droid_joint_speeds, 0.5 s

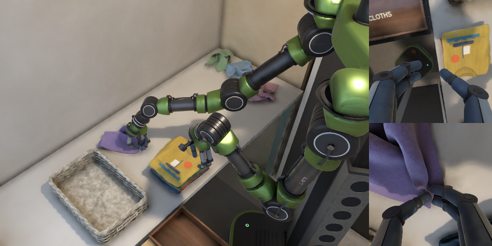R joints -7 36 47 19 -47 149, 717 -117 838, -2 -1 -100, -87 -49 2, 0, tips 0 -7 142, 12 8 144, -12 8 144. L joints -14 3 137 22 -105 158, 424 93 1073, 0 0 -100, 65 -76 0, 32, tips 0 25 146, 12 -24 147, -12 -24 147. Torso joints 687. Base. Camera 350 865 2050, 11 -69 -72, -99 -17 1

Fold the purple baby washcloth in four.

[0.01, -0.03, 0.18, -0.04, -0.15, 0.05, 1.00, 0.000, 0.009, -0.008, 0.000, -0.009, -0.004, 0.000, -0.008, -0.005, 0.00, 0.00, 0.00, 0.00, 0.00, 0.00, 0.75, 0.000, 0.000, 0.000, 0.000, 0.000, 0.000, 0.000, 0.000, 0.000, 0.000, 0.000, 0.000, 0.000]
